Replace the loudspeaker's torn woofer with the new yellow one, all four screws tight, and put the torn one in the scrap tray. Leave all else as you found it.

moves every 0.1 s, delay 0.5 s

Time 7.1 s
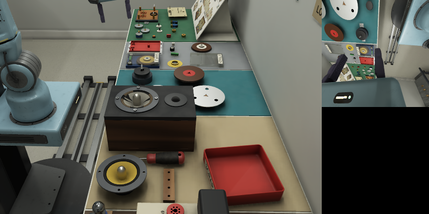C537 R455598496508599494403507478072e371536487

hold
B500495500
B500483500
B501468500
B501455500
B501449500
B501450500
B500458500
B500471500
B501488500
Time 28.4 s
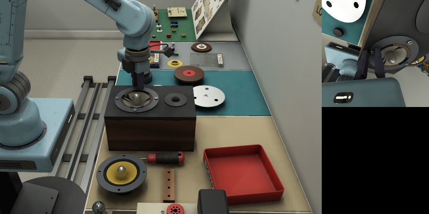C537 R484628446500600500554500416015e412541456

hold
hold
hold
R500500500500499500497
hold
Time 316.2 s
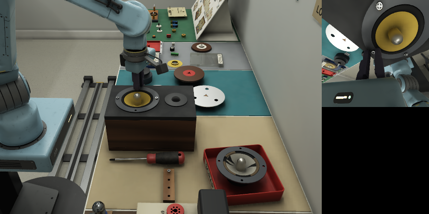C537 R483628446499600499456499410008e411543433

R500500501500523500500
R499500501501545500500
R499500502501553500500
R499500502500555500500
R500500502500554501500
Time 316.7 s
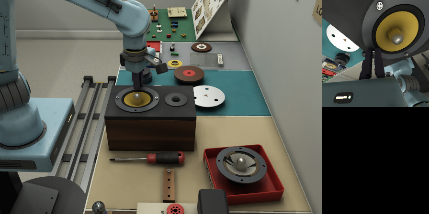C537 R483628446500600499455499411007e410543433

R500500502500552500500
R500500502500552500500
R501500502500551500500
R501500502500552500500
R501500502500553500500
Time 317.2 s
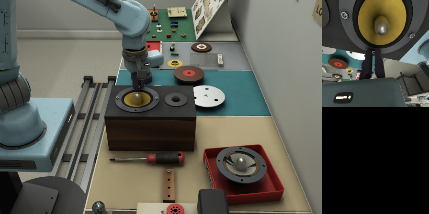C537 R483628447500600500407500464007e410542438

R501500502501552500500e501500503
R502500501501552500500
R502500501500551500500
R502500501500552500500
R502500501501552500500
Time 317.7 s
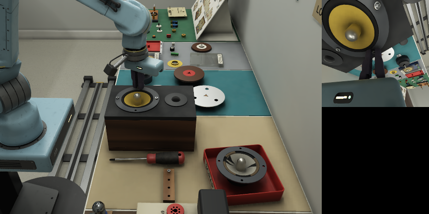C537 R483628448500600500417500556007e410541443

R502500500501552500500
R502500500500552500500
R502500500500551500500
R502500499501552500500
R501500499501552500500
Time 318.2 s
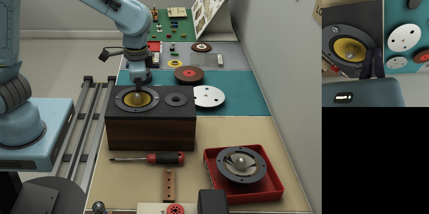C537 R484628448500600500500500600007e411541446

R501500499501551500500
R501500499501552500500
R501500499501552500500
R500500499500552500500e500500501
R500500499500552500500
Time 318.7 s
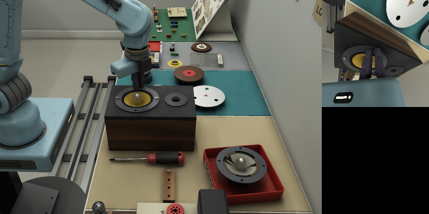C537 R484628448501600500583500556007e411541449

R500499499501553499500
R499499499501552499500
R499499499500552499500
R499499499500552500500
R499499500501544500500
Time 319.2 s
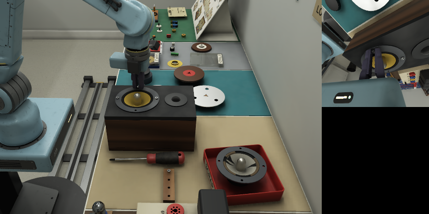C537 R484628447500600499593500464007e412541451

R500499500501524499500
R500499500500507499508
hold
hold
hold
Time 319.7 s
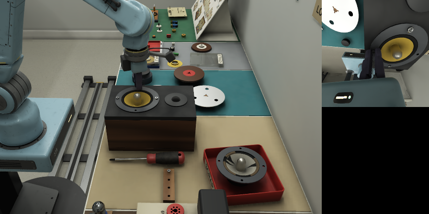C537 R484628446499600499523499403007e412540453

hold
hold
R500495499
R501489497500497500500
R504484490500487500500
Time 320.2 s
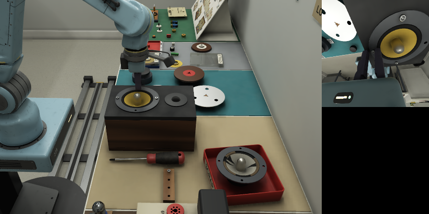C537 R484628446500600499501499400015e411540454

R508482483500476500500
R512488477500466500500
R513496474499459501500
R514501472499457501500
R513501474500457500500
R513500474500456500500e512506482
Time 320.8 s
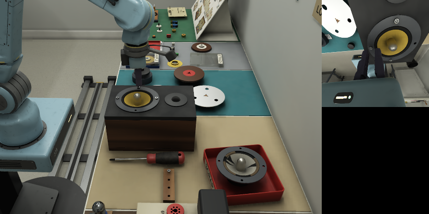C537 R485623443500600499515499401015e410540453

R513500473500455500500e512507480
R513500472500455500500e512508481
R513500474499455500500e511508481
R512500473499454500500
R511500473500454500500
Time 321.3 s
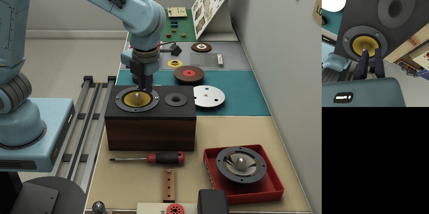C537 R492621430500600500579500438015e416542447

R511501473500454500500
R511501473499455500500
R511501471499453500500
R510505472500454500500
R509519474500457500500
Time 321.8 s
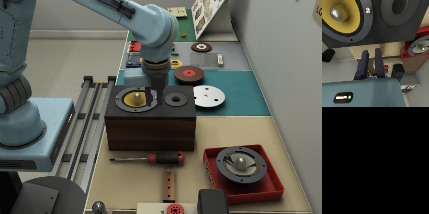C537 R498621415500600500598500518015e422546437

R508533478500463500500
R505546486500478500500
R502551496500492499500e510515484
R500550500e509513487
R500543500e510512490
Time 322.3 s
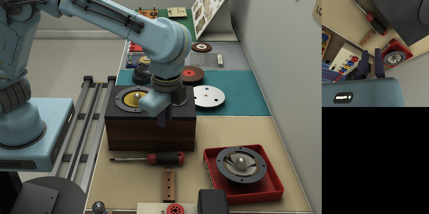C537 R504622400500600501551499586015e428553425

R500530501e508509494
R500518501
hold
R500502500
hold
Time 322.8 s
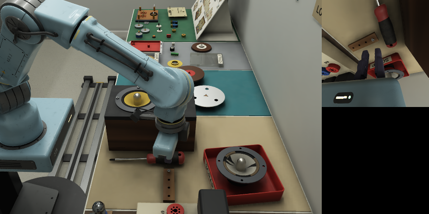C537 R506647395500600501525499597015e434561415

hold
hold
hold
hold
R499504499
R499509499499501501500
